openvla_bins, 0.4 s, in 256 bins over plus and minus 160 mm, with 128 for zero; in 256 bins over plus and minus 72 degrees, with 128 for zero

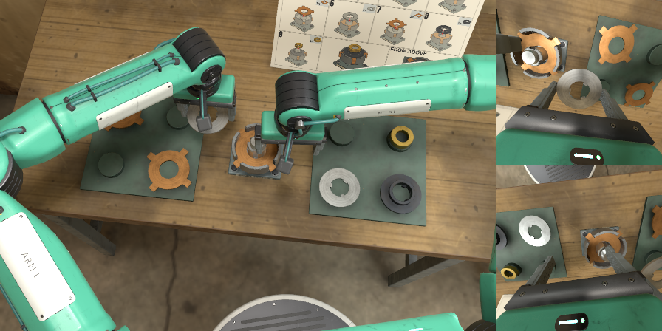R 79 -35 1003, 0 34 94, -100 -3 1, 102. L -82 -108 1026, 0 34 94, -99 -10 4, 86. Camera 1049, 0 -34 -94

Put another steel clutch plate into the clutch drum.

189 162 146 128 125 118 236 177 152 118 128 119 106 176
